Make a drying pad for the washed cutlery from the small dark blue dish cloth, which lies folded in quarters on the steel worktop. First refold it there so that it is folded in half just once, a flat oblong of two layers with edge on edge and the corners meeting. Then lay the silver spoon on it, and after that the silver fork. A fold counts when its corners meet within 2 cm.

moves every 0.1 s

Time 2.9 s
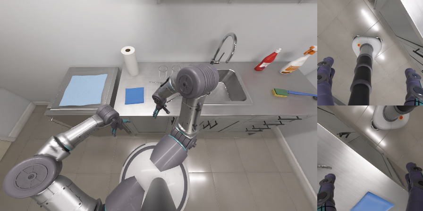C561 R503645319500600500430500429083t500450596i508549597m492549597e526555300 L452635291500600500570500571083t500550596i508451597m492451597e423580245

hold
R495499506500511500500 L496500494
R486499515500528500500 L491500484
R479499520500539500500 L486500478
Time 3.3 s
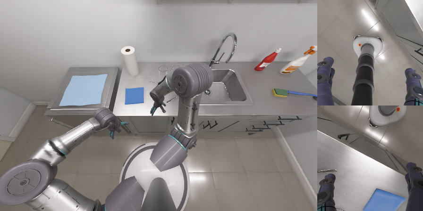C561 R499645324500600500413500450083t500450596i508549597m492549597e523556301 L450635287500600500570500571083t500550596i508451597m492451597e421580242

R477499521500542500500 L485500476
R478499522500543500500 L485499477
R479499522500543500500 L486499477
R479499522500542500500 L486500477
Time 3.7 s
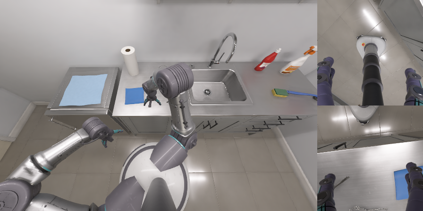C561 R489644333500600500401500511083t500450596i508549597m492549597e511559303 L443635277500600500570500571083t500550596i508451597m492451597e415579232

R479499522501542500500 L486500476
R479498522501542500500 L485500477
R479498521500542500500 L485500477
R479499521500542501500 L490500483
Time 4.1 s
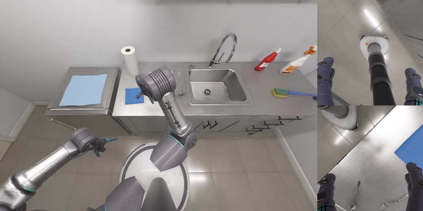C561 R480644342500600500426501568083t500450596i508549597m492549597e500564304 L437635267500600501570500571083t500550596i508451597m492451597e410580221

R479499522501542501500 L496499492
R480499522502542504500
R480499521505541509500 L500500500
R480499520507540512500
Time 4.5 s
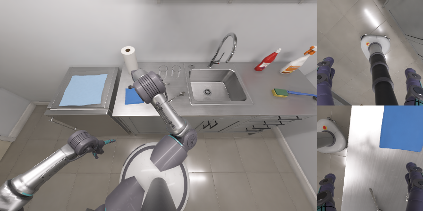C561 R471643352493600506479493598083t500450596i508549597m492549597e493570306 L437635266500600500570500571083t500550596i508451597m492451597e410580219

R480499520507540513500
R480499521507540513500
R479499521508540512500
R479499520508540512500
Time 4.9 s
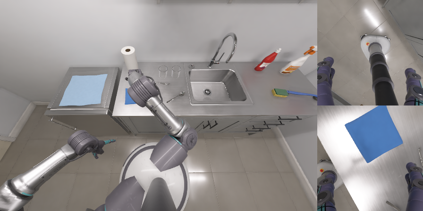C561 R462643361484596524539484590083t500450596i508549597m492549597e487575305 L437635266500600500570500571083t500550596i508451597m492451597e410580219

R480499520507540513500
R480499520507540513500
R479499520508540512500
R478499520508540512500e484529499
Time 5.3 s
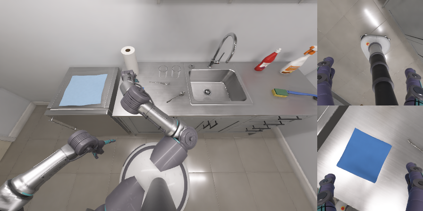C561 R453643370487589544585487551083t500450596i508549597m492549597e479584302 L437635266500600500570500571083t500550596i508451597m492451597e410580219

R479499521507540513500e489532506
R485499516505530510500
R493500506503514505500
hold
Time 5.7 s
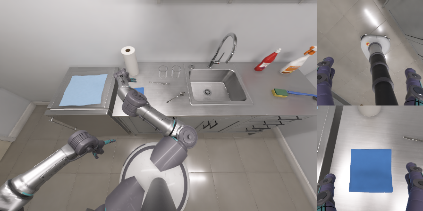C561 R448643375494585553598496518083t500450596i508549597m492549597e476595304 L437636266500600500570500571083t500550596i508451597m492451597e410580219

hold
hold
hold
R500500500
R500503500e500504501 L500503500e500504500
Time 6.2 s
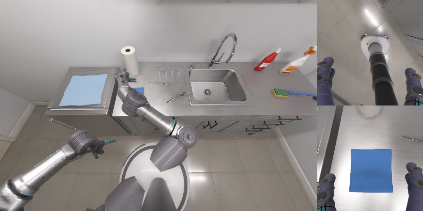C561 R448643375494585553598496518083t500450596i508549597m492549597e476594304 L437636266500600500570500571083t500550596i508451597m492451597e410580219

R500509500e500510501 L500509500e500510500
R500515500e500516500 L501515500e500516500
R501520500e500520500 L501520500e500520500
R501524500e500523500 L500524500e500523500
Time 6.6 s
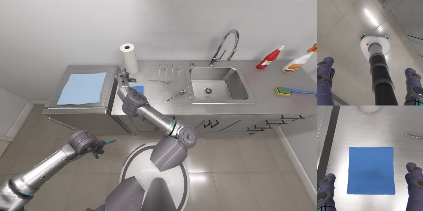C561 R448643375494585553598496518083t500450596i508549597m492549597e476593304 L437636266500600500570500571083t500550596i508451597m492451597e410579219

R500526500e500525501 L500527499e499524501
R500524499e500523500 L500524499e499523500
R500523499e500522500 L500522500e500522500
R500522500e500522500 L500522500e500522500
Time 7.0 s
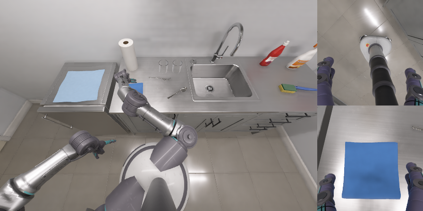C561 R448644375494585553598496518083t500450596i508549597m492549597e476594304 L437637266500600500570500571083t500550596i508451597m492451597e409580220

R500521500e500522501 L500522500e500522500
R500521500e500522500 L500521500e500522500
R501521500e500522500 L501521500e500522500
R501522500e500522500 L501522500e500522500
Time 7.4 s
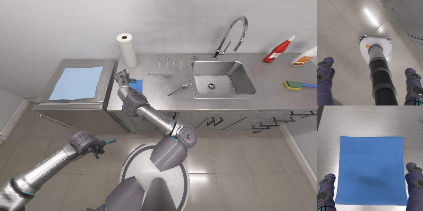C561 R448644375494585553598496518083t500450596i508549597m492549597e476594305 L437637266500600500570500571083t500550596i508451597m492451597e409580220

R500521500e500522500 L500521500e500522500
R500521500e500522500 L500521500e500521500
R500521499e500521500 L500521499e500521500
R500520499e500521500 L500520499e500521500
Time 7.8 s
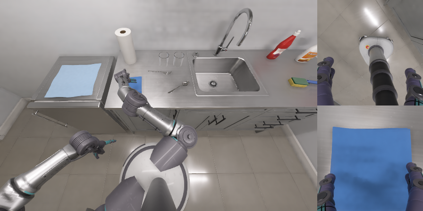C561 R448644375494585553598496518083t500450596i508549597m492549597e476594304 L437637266500600500570500571083t500550596i508451597m492451597e409580220

R500520500e500521500 L500520500e500521500
R500519500e500520500 L500519500e500520500
R501514500e501517500 L501514500e501518499
R501507500e501511500 L501507500e500512498
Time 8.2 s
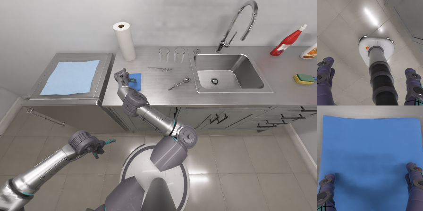C561 R448642375494585553598496518083t500450596i508549597m492549597e476594304 L437635266500600500570500571083t500550596i508451597m492451597e409580219

Le500504499
hold
L500501500
R500501499
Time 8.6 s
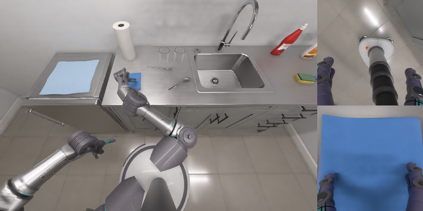C561 R448642375494585553598496518083t500450596i508549597m492549597e476594304 L437635266500600500570500571083t500550596i508451597m492451597e410580219

hold
R500501500
R500503500
R500505500
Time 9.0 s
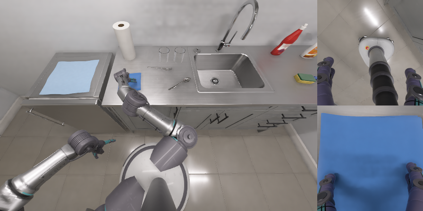C561 R448643375494585553598496518083t500450596i508549597m492549597e476595304 L437635266500600500570500571083t500550596i508451597m492451597e410580219

R500506500
R500506500
R500506500
R500506499
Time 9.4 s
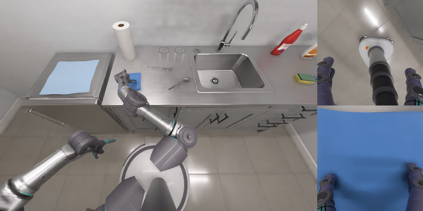C561 R448645376493584553598496518083t500450596i508549597m492549597e475596305 L437635266500600500570500571083t500550596i508451597m492451597e409580219

R500500500
hold
hold
hold
hold
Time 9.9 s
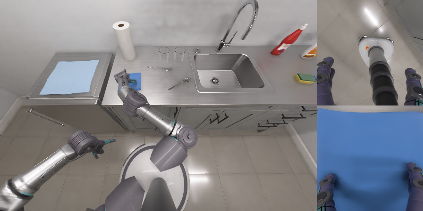C561 R448645375494585553598496518083t500450596i508549597m492549597e475596305 L437635266500600500570500571083t500550596i508451597m492451597e409580219

R501500500
hold
R500501499500496499500
R501501499499490499500
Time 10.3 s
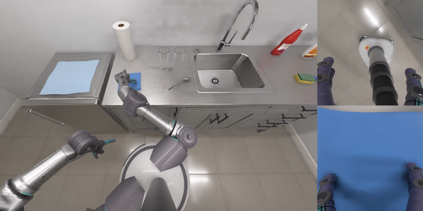C561 R448645375492585553597495522083t500450596i508549597m492549597e476595305 L437635266500600500570500571083t500550596i508451597m492451597e409580219

R503501498498483499500
R504501496498476499500
R504501493498473499500
R505501491498472499500
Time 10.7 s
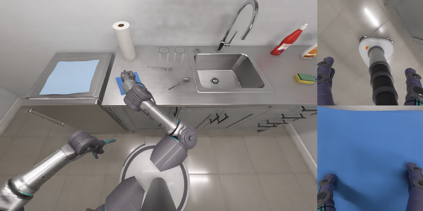C561 R449645373476586545584496554083t500449596i508549597m492549597e480588307 L437635266500600500570500571083t500550596i508451597m492451597e409580219

R505501490499472499500
R505500489499471498500
R504500490498471498500
R504501491498472499500
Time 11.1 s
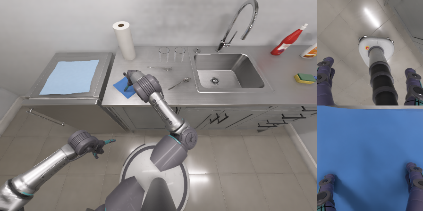C561 R451645369462588529555496583083t500450596i508549597m492549597e490581313 L437635266500600500570500571083t500550596i508451597m492451597e409580219

R503500493499472499500
R502500494500472498500t500501500
R502501495500472498500
R502501494499472498500
